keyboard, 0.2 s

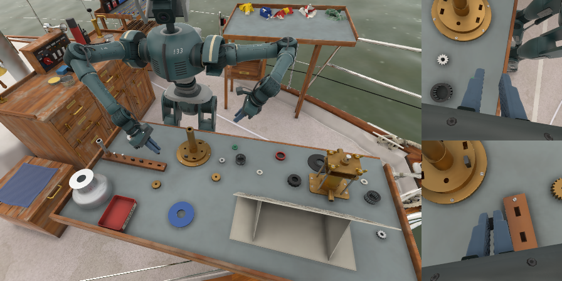R -286 752 626, 53 83 -15, -26 -1 -97, 7. L 83 652 711, -53 83 15, 27 -1 96, 22. Base. Camera 1724, -4 75 66, 100 5 0

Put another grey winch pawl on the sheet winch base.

R> d32 r4 w27 x7
